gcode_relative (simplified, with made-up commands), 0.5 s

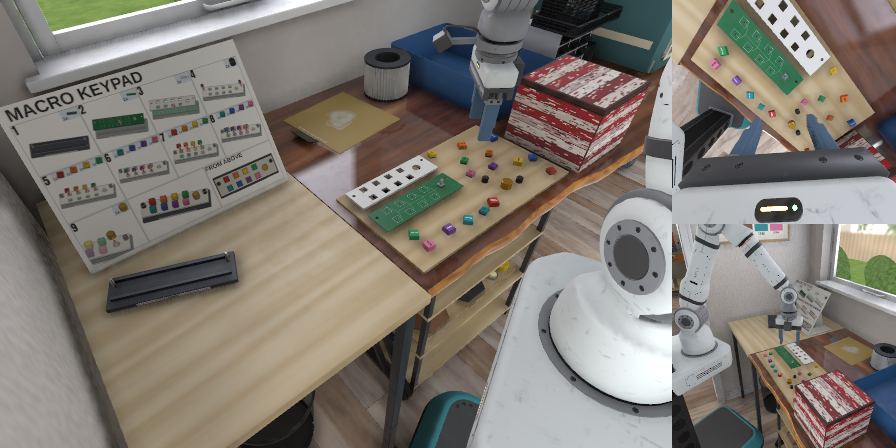R 316 -336 170, 0 -1 -100, 46 -89 1, 64. Base. Camera 202 366 577, 37 -61 -70, -87 -49 -4

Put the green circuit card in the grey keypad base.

G91 G1 X39.1 Y40.9 Z-51.0 A-0.2 B-0.1 C20.7 S63.9
